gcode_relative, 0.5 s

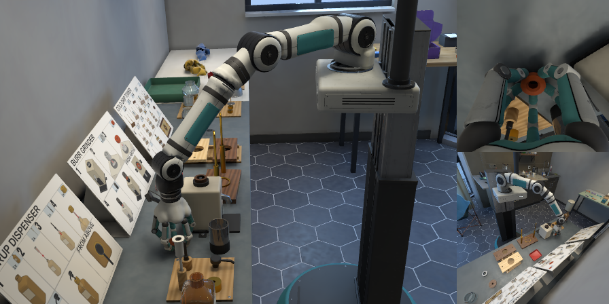R 572 430 25, 0 0 -100, -100 -7 0, 39, tips 0 -26 147, 26 -9 146, 16 22 146, -16 23 146, -25 -8 146. Base. Camera 213 1560 864, 15 -89 -43, -99 -14 -4

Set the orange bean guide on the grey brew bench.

G91 G1 X-0.3 Y0.4 Z-7.2 A0.0 B0.0 C0.0 S24.1
